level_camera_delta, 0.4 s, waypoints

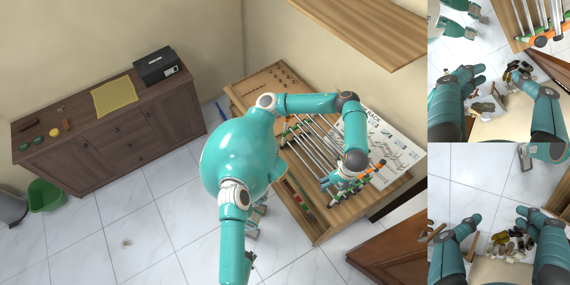R -32 1479 164, 0 100 2, 67 -2 74, 59, tips 0 -39 145, 12 37 146, -12 37 146. L 339 994 377, -4 100 1, 100 4 -6, 45, tips 0 31 145, 12 -30 146, -12 -31 147. Base. Camera 2115, -12 84 53, 99 14 0

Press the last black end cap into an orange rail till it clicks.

R500500500500500500501t500500500i500500500m500500500 L485500494499500501499t500500500i500500500m500500500 B500500500
